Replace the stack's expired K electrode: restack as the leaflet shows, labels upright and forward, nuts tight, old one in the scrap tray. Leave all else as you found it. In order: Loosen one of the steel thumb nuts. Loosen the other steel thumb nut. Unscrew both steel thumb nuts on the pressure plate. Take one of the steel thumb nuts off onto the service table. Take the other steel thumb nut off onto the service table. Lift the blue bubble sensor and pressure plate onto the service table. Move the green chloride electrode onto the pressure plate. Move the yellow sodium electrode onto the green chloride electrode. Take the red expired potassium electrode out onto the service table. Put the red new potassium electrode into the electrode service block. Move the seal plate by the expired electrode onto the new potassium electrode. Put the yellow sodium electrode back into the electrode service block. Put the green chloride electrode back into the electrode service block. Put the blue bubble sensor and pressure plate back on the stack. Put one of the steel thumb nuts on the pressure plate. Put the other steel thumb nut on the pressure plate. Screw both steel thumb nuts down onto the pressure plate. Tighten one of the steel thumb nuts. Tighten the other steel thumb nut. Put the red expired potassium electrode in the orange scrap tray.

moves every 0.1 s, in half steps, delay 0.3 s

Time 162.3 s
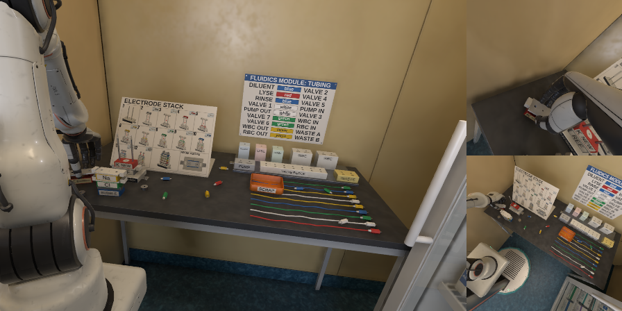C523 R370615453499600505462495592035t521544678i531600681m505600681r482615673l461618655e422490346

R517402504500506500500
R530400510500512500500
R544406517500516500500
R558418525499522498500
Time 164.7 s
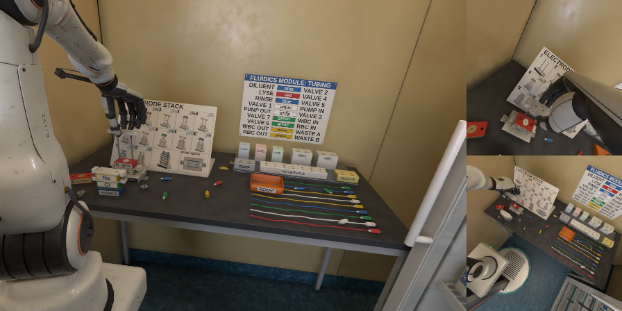C523 R405577468502600507512493599035t521544678i531600681m505600681r482615673l461618655e428488333

R501504497
R502504499
R502508499
R502510499
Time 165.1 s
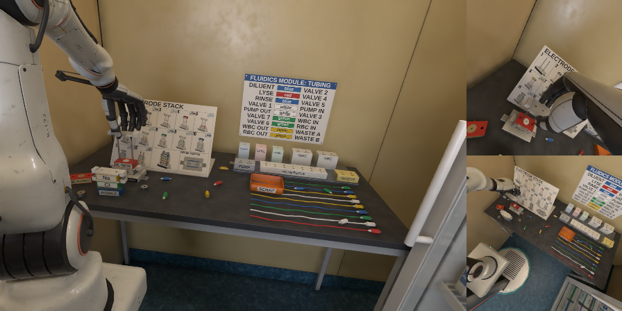C523 R405579468502600507512493599035t521544678i531600681m505600681r482615673l461618655e428488334

R501510497
R501508497
R502508499
R502506499
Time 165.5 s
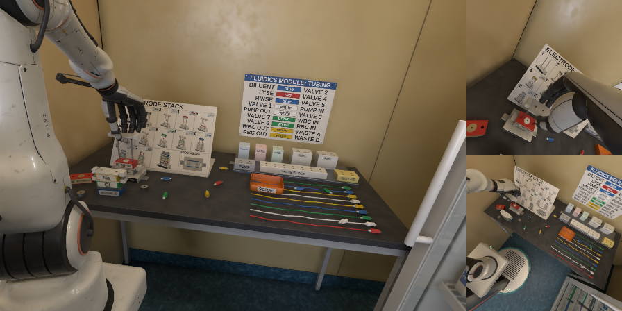C523 R405581468502600507512493599035t521544678i531600681m505600681r482615673l461618655e428488334

R502506499
R502506499
R502506499
hold
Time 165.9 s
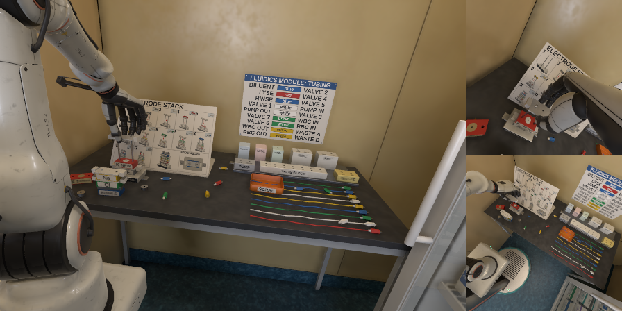C523 R405583468502600507512493599035t521544678i531600681m505600681r482615673l461618655e428488335

R502500496
hold
R502498499
hold
